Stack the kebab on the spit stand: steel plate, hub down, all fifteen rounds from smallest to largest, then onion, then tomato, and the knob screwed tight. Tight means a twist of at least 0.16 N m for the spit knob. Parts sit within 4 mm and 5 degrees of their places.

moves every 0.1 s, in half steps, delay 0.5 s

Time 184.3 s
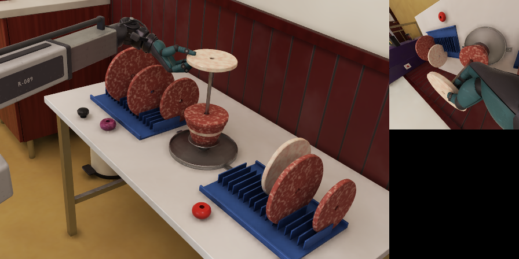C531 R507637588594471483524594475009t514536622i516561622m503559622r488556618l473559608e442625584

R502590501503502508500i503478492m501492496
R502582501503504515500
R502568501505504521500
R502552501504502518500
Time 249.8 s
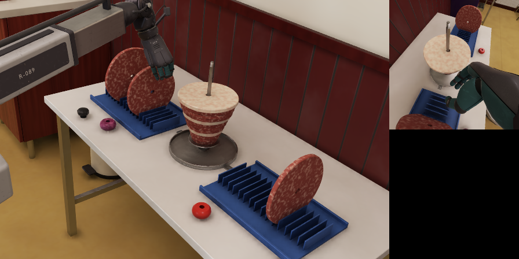C531 R484656606513586549552537423028t515526622i521568623m504569623r488569619l472571608e448606579

R486514533489496495500
R495506515
hold
hold
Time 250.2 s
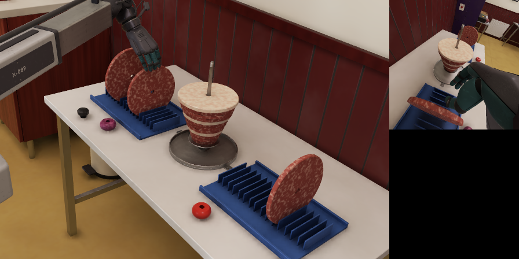C531 R473658625523593529560510420028t515526622i521568623m504569623r488569619l472571608e433612607

hold
hold
hold
R503500499
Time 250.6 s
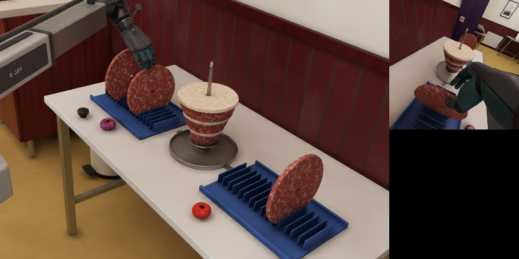C531 R469661633527594521562500422028t515526622i521568623m504569623r488569619l472571608e428616617

R504500497
hold
R503500499
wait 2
R506518501
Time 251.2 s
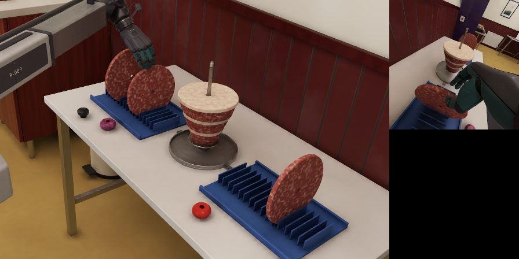C531 R469661633527594522562500422028t515526622i521568623m504569623r488569619l472571608e428616617

R510536503
R512544506
R514540507
R512532506
R509526505
R505514503
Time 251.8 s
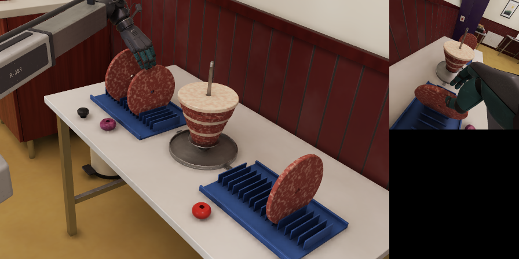C531 R470662632527594522562500422028t515526622i521568623m504569623r488569619l472571608e429617617

hold
R503500499
hold
Rt500502500i500497500m500499500r500498500l500501500
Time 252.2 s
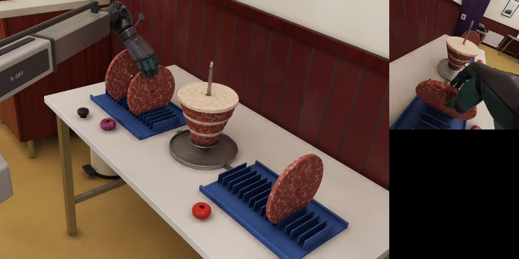C531 R472670634527594521562500422028t515526622i521568623m504569623r488569619l472571608e431624619

Rt500505499i500493499m500496500r500495500l500498500
Rt500505500
Rt500505500i500494499m500496500r500495500
Rt500504500i500498500m500496500r500495500l500498500
Rt500504500i500499500m500496500r500495500l500498500
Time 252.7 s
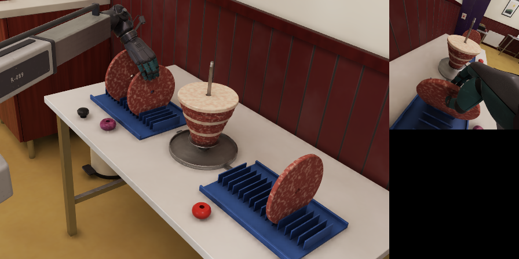C531 R472673634527594522562500422027t515526622i521568623m504569623r488569619l472571608e431626619

Rt500505500i500499500m500495500r500495500
Ri500498500m500495500r500495500
Rt500499500m500495500r500499500l500499500
Ri500496499m500501500r500501500l500497500
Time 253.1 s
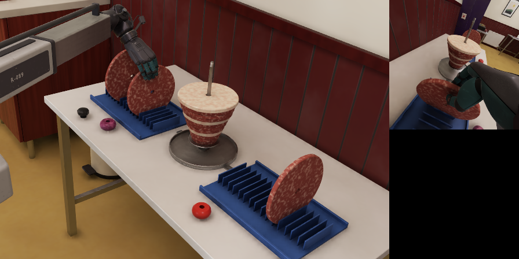C531 R472673634527594522562500422017t515531622i521562622m504565623r488564619l472569608e431626619

Ri500495499m500501500l500493500
Rl500492500
Rt502516495i500495499m500495499r500497499l500491499
Rt504529487i499489496m500491496r500495498
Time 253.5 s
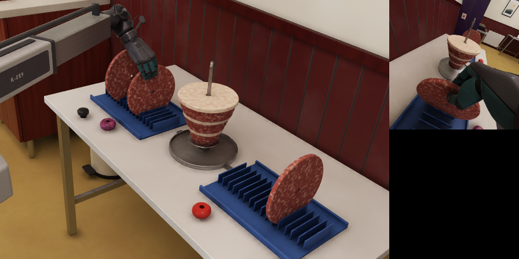C531 R472673634527594522562500422012t515533623i521560622m504559623r487559620l472568608e431626619

Rt505538480i499483494m501488495r501494498
Rt505536480i499481493l501500500
Rm501489495l501501500
R501498498
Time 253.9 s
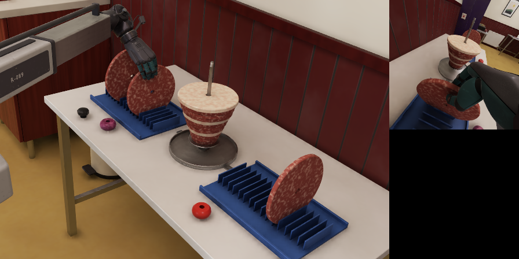C531 R472673634527594522562500422013t515531623i521557622m504560623r487560620l472560608e431626619

R497488496l500499500
R493474492l499499500
R488458489
R483446485l500498500
